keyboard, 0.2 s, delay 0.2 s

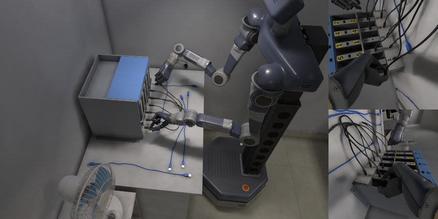R -67 1088 1132, -73 69 -2, -3 -6 -100, 9, tips 15 30 124, 15 64 125, 6 44 74, -10 41 66, -21 39 59. L -82 1124 807, -75 56 -36, 44 2 -90, 0, tips 15 -36 125, 16 -58 126, 7 -44 66, -10 -42 59, -22 -40 53. Base. Camera 1234, -1 77 64, 100 2 0

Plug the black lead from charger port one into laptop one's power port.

R> d1 w2 L> d12 r17 w40 e8 x1 thumb 0 1 0 middle 0 0 -1 ring 0 -1 0 little 0 0 -1
